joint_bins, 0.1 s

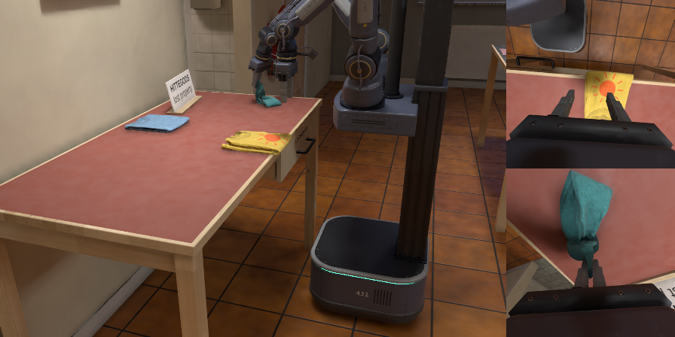R joints -9 46 -1 92 -50 36 62, 579 -167 890, 32 -11 -94, 31 95 0, 7. L joints -1 0 -15 129 -26 48 2, 297 308 963, 0 0 -100, 0 100 0, 60. Torso joints 524. Base. Camera -140 1847 1364, 32 -87 -38, -94 -34 -2

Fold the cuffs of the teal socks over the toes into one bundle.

114 127 113 138 114 118 153 13 128 128 128 128 128 128 128 139 128 128 128 128
